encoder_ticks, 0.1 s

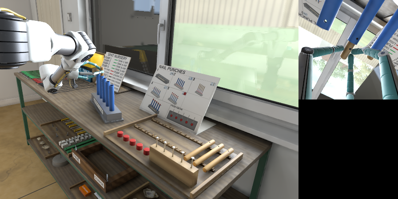R joints 88 3 -129 69 25 -102 41, 811 -126 220, 72 -69 -6, 69 72 1, 17, tips 0 -19 197, 6 11 197, -6 12 196. Torso joints 348. Base. Camera -391 -597 509, 93 13 -34, 16 -99 4
3044,2080,582,2834,2327,888,2513,17,0,-19,197,6,11,197,-6,12,196,348,0,0,2048

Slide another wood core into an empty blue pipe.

3045,2081,582,2835,2327,888,2513,40,0,-31,199,22,14,200,-23,15,199,348,0,0,2048
